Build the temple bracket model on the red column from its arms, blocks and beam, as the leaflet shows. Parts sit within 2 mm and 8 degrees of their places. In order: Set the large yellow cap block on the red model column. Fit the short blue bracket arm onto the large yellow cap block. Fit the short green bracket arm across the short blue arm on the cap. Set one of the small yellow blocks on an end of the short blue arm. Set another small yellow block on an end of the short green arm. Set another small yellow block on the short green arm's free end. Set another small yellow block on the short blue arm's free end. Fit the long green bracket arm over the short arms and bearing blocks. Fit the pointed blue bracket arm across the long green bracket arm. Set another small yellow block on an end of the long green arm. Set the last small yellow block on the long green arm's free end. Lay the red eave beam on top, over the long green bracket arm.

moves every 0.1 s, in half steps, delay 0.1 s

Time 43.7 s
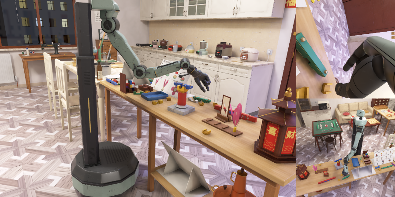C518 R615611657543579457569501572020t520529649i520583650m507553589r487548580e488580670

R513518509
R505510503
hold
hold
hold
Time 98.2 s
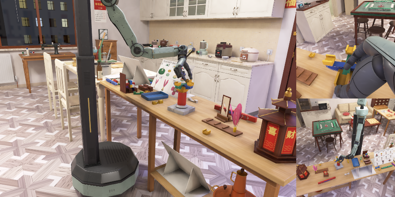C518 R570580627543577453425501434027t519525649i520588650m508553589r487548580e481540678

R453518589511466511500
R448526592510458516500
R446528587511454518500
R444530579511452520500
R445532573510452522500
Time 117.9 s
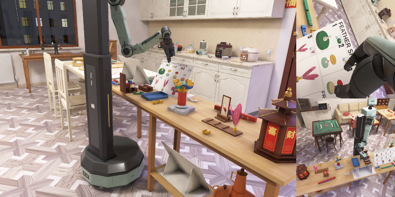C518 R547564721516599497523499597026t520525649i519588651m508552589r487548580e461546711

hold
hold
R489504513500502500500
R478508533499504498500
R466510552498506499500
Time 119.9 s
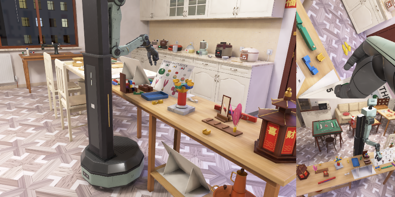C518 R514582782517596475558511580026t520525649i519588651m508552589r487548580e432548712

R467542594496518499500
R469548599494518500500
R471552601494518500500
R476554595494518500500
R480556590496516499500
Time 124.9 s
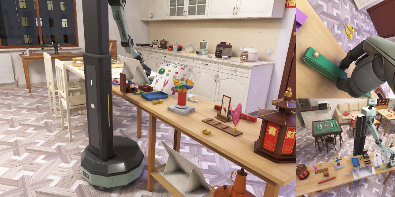C518 R498630842506591459582519554004t522538648i533569650m508553579r487549570e452531772

Rt505527490
hold
hold
hold
hold
R500492500
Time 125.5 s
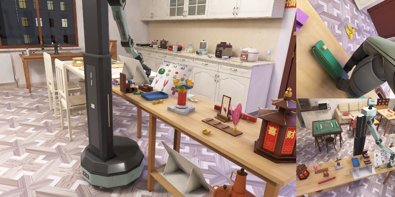C518 R498631842506591459582519554005t522538648i522570650m508553579r487549570e452531772

R500484500
R500476500
R500472500
R500482500
R500494500
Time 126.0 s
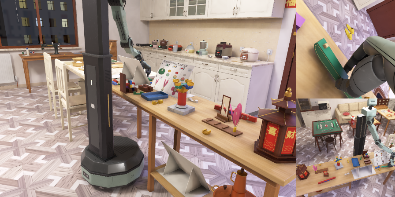C518 R498626842506591459582519554005t523538649i521570650m508553579r487549570e451533769

hold
hold
R501480498
R502460493
R502444483
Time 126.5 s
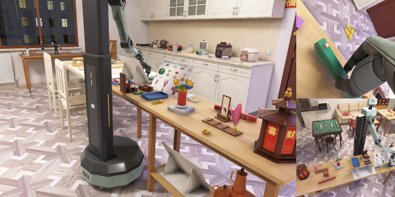C518 R498624841506591459582519554005t523538649i522570650m508553579r487549570e451534767

R503436474
R504430470498498501500
R505422465498496501500
R507414463
R509406454499498498500
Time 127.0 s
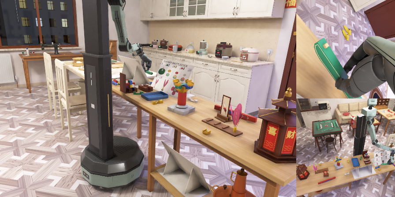C518 R499606835507591460581518556005t524538649i522570650m508553579r487549570e449540755

R511402447499496498500
R515406434
R520412420498496499500
R524428405
R529446391498496499500
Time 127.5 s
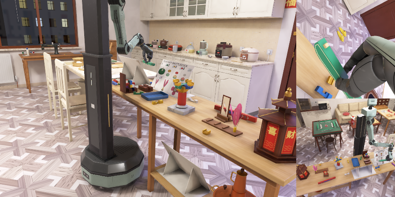C518 R502580819509592462579516559005t524538649i522570650m508553579r487549570e447545742

R533464384498496499500
R536480379498496499500
R535492377498494499500
R535496377498494499500
R533496384498496499500
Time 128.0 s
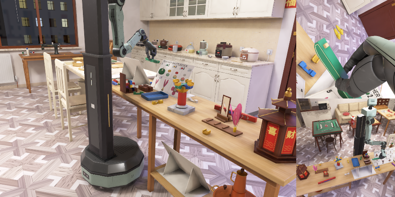C518 R511571787512592463576515563005t524538649i522570650m508553579r487549570e440548721

R531496392499496498500
R529498399499496496500
R527498406497496497500
R526496412498496499500
R525496417499496498500
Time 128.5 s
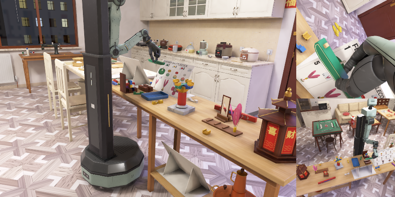C518 R519570758515592464573514566005t524538649i522570650m508553579r487549570e428548710

R525498417
R524498419499498498500
R524498419499496498500
R522498420498496499500
R522498420498498499500
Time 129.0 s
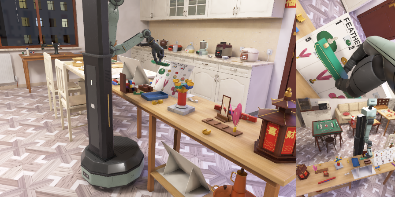C518 R526570735517592465571513569005t524538649i522570650m508553579r487549570e422547713

R523496417499498498500
R525496417499496498500
R527496414498496499500
R526498410498496501500
R528496404499496498500
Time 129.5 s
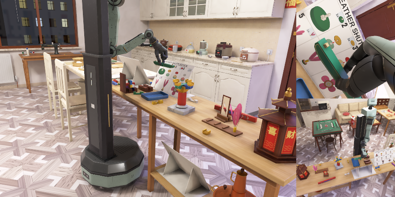C518 R532569712520592466568512572005t524538649i522570650m508553579r487549570e427548719

R530496397499496498500
R532496388500496500500
R535496381500496500500
R536496379
R537496381498496501500
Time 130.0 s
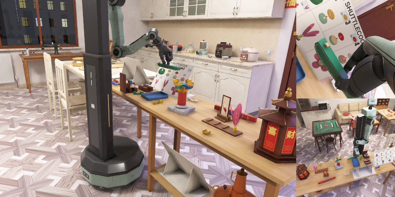C518 R540568682523592469565510575005t524538649i522570650m508553579r487549570e445548713

R535494381498496499500
R534494379499496498500
R534496379500496500500
R535494381500496500500
R535494383
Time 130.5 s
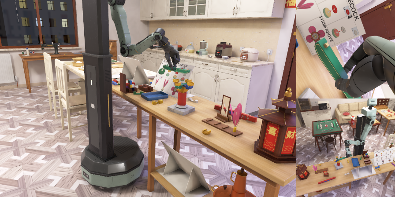C518 R550567649525592470562509578005t524538649i522570650m508553579r487549570e463542693

R533494390498498499500
R527496408
R521496430499498498500
R514496453
R509498471
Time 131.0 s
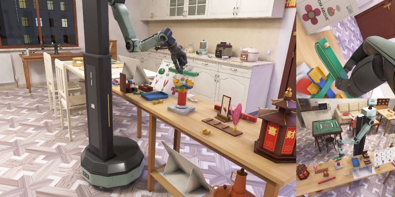C518 R558566621526592472559507580005t524538649i522570650m508553579r487549570e475531673

R503498489
hold
R501500502
hold
R500504500
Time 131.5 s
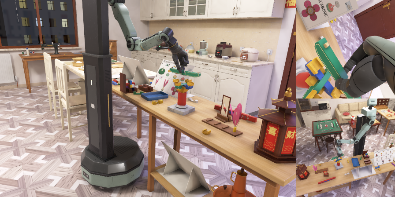C518 R559566617526592471559508580005t524538649i522570650m508553579r487549570e476529670

R497518503498500499500
R496530507498498499500
R496534507
R497530505498498499500
R497522503
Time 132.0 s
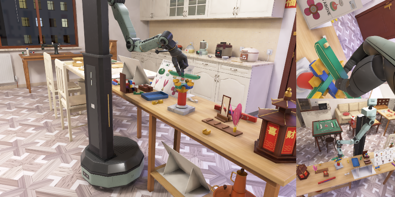C518 R559572618527592471559508580005t524538649i522570650m508553579r487549570e475530672

R499512502
hold
R500500500
hold
hold
R498500501502500501500
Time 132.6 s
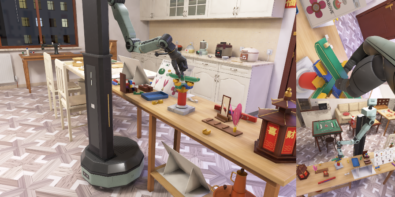C518 R558575618528591470558509581005t524538649i522570650m508553579r487549570e474531673

R498502501502498501500
R500504500
R500504500
R500502500
R498504501
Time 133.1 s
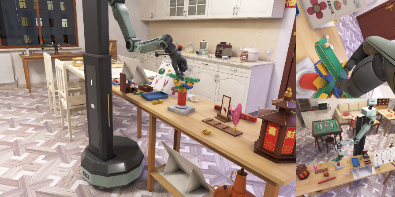C518 R558576618528592471558508581005t524538649i522570650m508553579r487549570e474531672

R498508501
R500508500
R500508500
R501508502
R501506502
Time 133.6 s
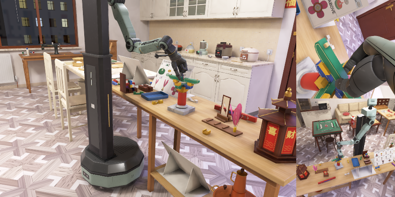C518 R558578618528592471558508581005t524538649i522570650m508553579r487549570e474531672

R500502500500502500500
hold
hold
Rt501525491i504476490
Rt501512497i502489497
